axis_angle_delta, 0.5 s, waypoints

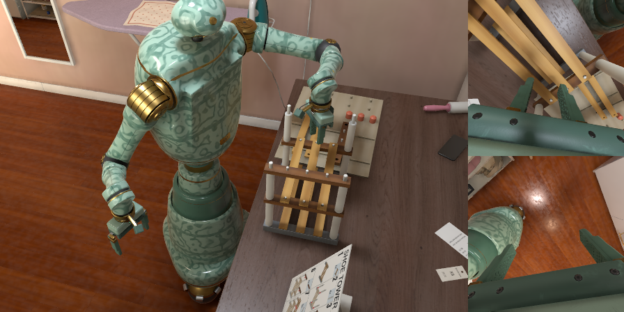R 139 -479 120, 0 0 -100, 0 -100 0, 110. L 457 113 288, 2 -1 -100, -83 56 -2, 42. Base. Camera 942 -946 1305, -45 56 -70, 80 60 -3

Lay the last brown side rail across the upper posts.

right rotation: -1.00 0.07 0.01 0.1
left position: -3.4 18.0 -10.0; rotation: -0.01 0.03 1.00 31.4
base: 0.0 0.0 0.0
